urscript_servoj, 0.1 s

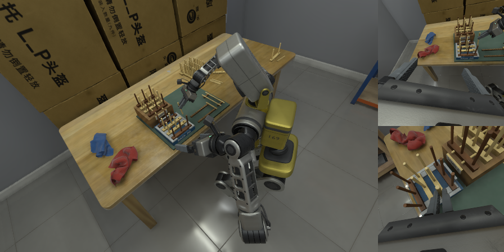R joints 105 37 -95 115 -103 54 41, 470 -10 146, 47 47 -75, 71 -70 0, 7. L joints 113 117 -31 136 -53 91 0, 205 335 347, 85 -16 -50, -37 -86 -36, 110. Torso joints 240. Base. Camera -46 695 912, 38 -56 -74, -89 -43 -13
servoj([1.8335, 0.6447, -1.6646, 2.0100, -1.8017, 0.9446, 0.7092]) # right
rq_move(238) # right
servoj([1.9772, 2.0395, -0.5431, 2.3805, -0.9228, 1.5825, -0.0059]) # left
rq_move(0) # left
set_torso([0.240])
set_base([0.000, 0.000, 0.0000])

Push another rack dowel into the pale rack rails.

servoj([1.7678, 0.6656, -1.6519, 1.9796, -1.8075, 0.8097, 0.5550]) # right
rq_move(254) # right
set_base([0.000, 0.000, 0.0001])
